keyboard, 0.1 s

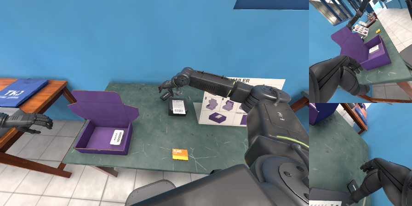R 78 456 501, 10 98 20, -89 0 46, 78, tips 13 -6 105, 17 85 106, 3 85 105, -10 85 102, -23 84 88. L -520 442 235, 19 98 8, -89 21 -40, 40, tips 12 -13 104, 18 -66 105, 4 -66 105, -10 -66 102, -23 -68 92. Base. Camera 1373, 0 74 67, 100 0 0

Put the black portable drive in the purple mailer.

R> d1 f9 w22 e3 x1
